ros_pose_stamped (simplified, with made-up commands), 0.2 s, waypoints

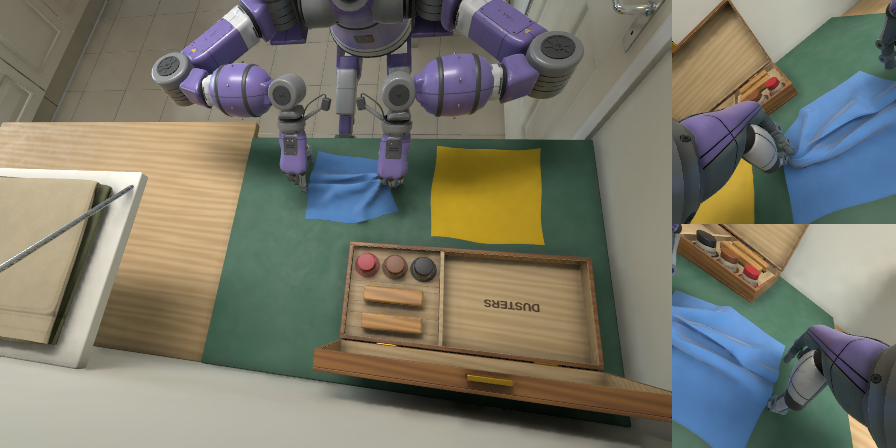R 481 -110 45, 0 0 -100, 100 -4 0, 40, tips 15 9 124, 15 84 125, 6 43 74, -10 41 66. L 489 100 49, 0 0 -100, -100 4 0, 0, tips 9 -43 122, 21 -48 124, 6 -45 62, -10 -43 56. Base. Camera 890 152 838, -33 -20 -92, -11 98 -17
right_pose: {position: {x: 0.4814, y: -0.1099, z: 0.0450}, orientation: {x: 0.720, y: 0.694, z: 0.001, w: 0.001}}
right_gripper: {position: 0.0401}
right_thumb: {thumb_x: 0.0146, thumb_y: 0.0088, thumb_z: 0.1244}
right_index: {index_x: 0.0151, index_y: 0.0845, index_z: 0.1254}
right_middle: {middle_x: 0.0063, middle_y: 0.0434, middle_z: 0.0742}
right_ring: {ring_x: -0.0101, ring_y: 0.0405, ring_z: 0.0656}
left_pose: {position: {x: 0.4891, y: 0.0997, z: 0.0486}, orientation: {x: -0.693, y: 0.721, z: -0.001, w: 0.000}}
left_gripper: {position: 0.0000}
left_thumb: {thumb_x: 0.0087, thumb_y: -0.0425, thumb_z: 0.1216}
left_index: {index_x: 0.0214, index_y: -0.0478, index_z: 0.1242}
left_middle: {middle_x: 0.0064, middle_y: -0.0448, middle_z: 0.0624}
left_ring: {ring_x: -0.0098, ring_y: -0.0426, ring_z: 0.0558}
base: {forward: 0.0000, left: 0.0000, turn_left: 0.000}

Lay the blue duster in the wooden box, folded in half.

right_pose: {position: {x: 0.4814, y: -0.1058, z: 0.0220}, orientation: {x: 0.720, y: 0.694, z: 0.001, w: 0.000}}
right_gripper: {position: 0.0398}
right_thumb: {thumb_x: 0.0148, thumb_y: 0.0089, thumb_z: 0.1244}
right_index: {index_x: 0.0154, index_y: 0.0849, index_z: 0.1257}
right_middle: {middle_x: 0.0063, middle_y: 0.0435, middle_z: 0.0743}
right_ring: {ring_x: -0.0102, ring_y: 0.0405, ring_z: 0.0657}
left_pose: {position: {x: 0.4893, y: 0.0998, z: 0.0483}, orientation: {x: -0.693, y: 0.721, z: -0.001, w: 0.000}}
left_thumb: {thumb_x: 0.0171, thumb_y: -0.0525, thumb_z: 0.1182}
left_index: {index_x: 0.0194, index_y: -0.0352, index_z: 0.1177}
left_middle: {middle_x: 0.0063, middle_y: -0.0446, middle_z: 0.0631}
left_ring: {ring_x: -0.0098, ring_y: -0.0421, ring_z: 0.0558}
base: {forward: -0.0001, left: 0.0000, turn_left: 0.000}
